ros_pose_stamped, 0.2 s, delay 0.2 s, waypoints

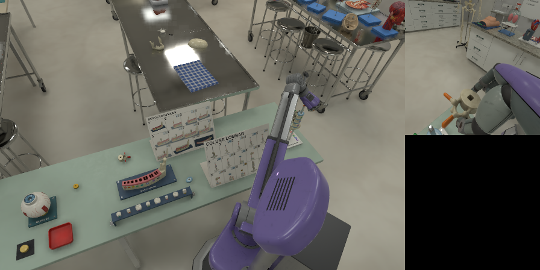R 95 -749 400, -6 -43 -90, -99 14 -1, 27, tips 15 13 122, 15 75 123, 7 33 70, -8 29 64, -17 31 57. Base. Camera 3 490 1390, 36 -54 -76, -81 -58 3
pose: {position: {x: 0.0950, y: -0.7490, z: 0.4000}, orientation: {x: 0.639, y: -0.735, z: 0.150, w: 0.168}}
gripper: {position: 0.0265}
thumb: {thumb_x: 0.0154, thumb_y: 0.0125, thumb_z: 0.1225}
index: {index_x: 0.0154, index_y: 0.0753, index_z: 0.1232}
middle: {middle_x: 0.0069, middle_y: 0.0327, middle_z: 0.0702}
ring: {ring_x: -0.0078, ring_y: 0.0289, ring_z: 0.0643}
little: {little_x: -0.0171, little_y: 0.0312, little_z: 0.0566}
base: {forward: 0.0000, left: 0.0000, turn_left: 0.000}

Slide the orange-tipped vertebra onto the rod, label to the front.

pose: {position: {x: 0.1379, y: -0.7921, z: 0.3950}, orientation: {x: 0.639, y: -0.735, z: 0.150, w: 0.168}}
gripper: {position: 0.0123}
thumb: {thumb_x: 0.0164, thumb_y: 0.0338, thumb_z: 0.1175}
index: {index_x: 0.0184, index_y: 0.0484, index_z: 0.1181}
middle: {middle_x: 0.0069, middle_y: 0.0323, middle_z: 0.0709}
ring: {ring_x: -0.0080, ring_y: 0.0291, ring_z: 0.0632}
little: {little_x: -0.0164, little_y: 0.0304, little_z: 0.0580}
base: {forward: 0.0002, left: 0.0003, turn_left: 0.000}
